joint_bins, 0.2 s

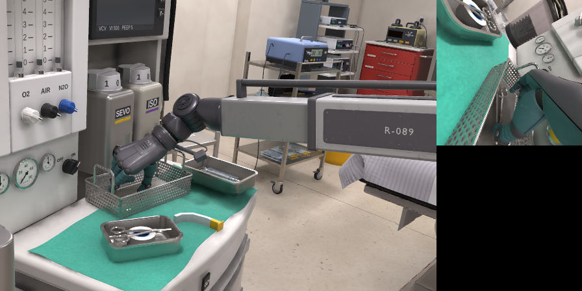R joints 36 80 175 44 -60 -103, 699 -334 24, 30 -20 -93, 72 69 8, 43, tips 15 5 121, 15 90 121, 6 36 87, -9 31 78, -19 32 70. Torso joints 653. Camera 563 635 463, -6 -95 -30, -99 2 11

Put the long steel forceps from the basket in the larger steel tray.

126 128 116 120 148 155 96 128 133 120 128 122 120 128 128 128 128 128 128 128 128 128 128
